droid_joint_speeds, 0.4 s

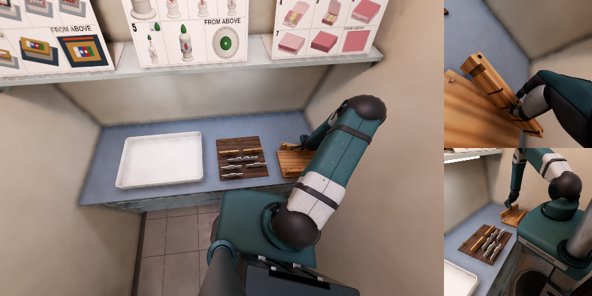R joints 24 61 104 -24 -27, 565 -230 103, -5 -28 -96, 100 -6 -3, 6, tips 15 32 124, 15 61 126, 7 45 63. Torso joints 870. Base. Camera 4 185 964, 47 9 -88, 18 -98 0

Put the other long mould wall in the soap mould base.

[-0.03, 0.03, 0.06, -0.21, -0.38, 1.00, 0.000, 0.000, 0.000, 0.000, 0.000, 0.000, 0.000, 0.000, 0.000, 0.000, 0.000, 0.000, 0.000]
